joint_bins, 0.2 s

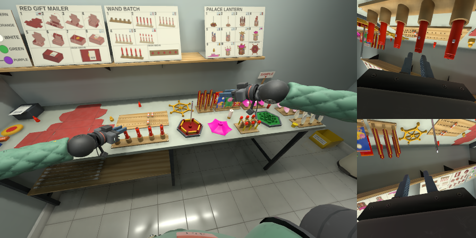R joints 121 87 -122 137 53 -29 42, 650 -330 303, 78 46 -42, -51 86 0, 36. L joints 74 74 -97 139 5 -37 76, 637 227 137, 79 -45 -42, 50 87 0, 21. Torso joints 626. Base. Camera 141 -13 613, 74 -11 -66, -15 -99 0

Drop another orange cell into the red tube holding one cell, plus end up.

128 128 128 128 128 128 128 84 131 129 129 129 133 127 125 49 128 128 128 128
